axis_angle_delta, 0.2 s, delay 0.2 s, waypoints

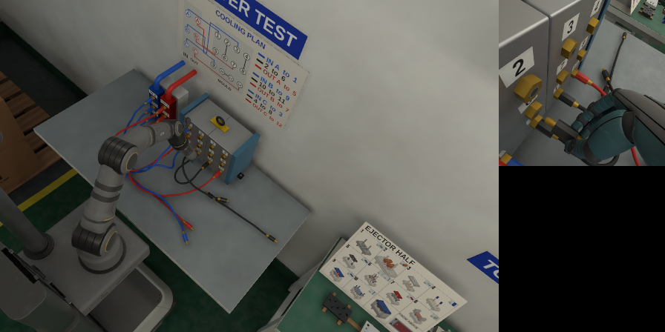R 552 73 121, 31 33 -89, -2 -93 -36, 10, tips 12 27 105, 17 51 106, 3 48 106. Base. Camera -75 -430 1392, 50 19 -84, 61 -77 19

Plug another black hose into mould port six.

position: 1.1 0.0 0.1; rotation: 0.05 0.84 -0.54 1.8; gripper: 0.0; thumb: 0.3 1.7 -0.6; index: 0.0 -1.0 -0.3; middle: 0.1 -0.8 -0.3
base: 0.0 0.0 0.0
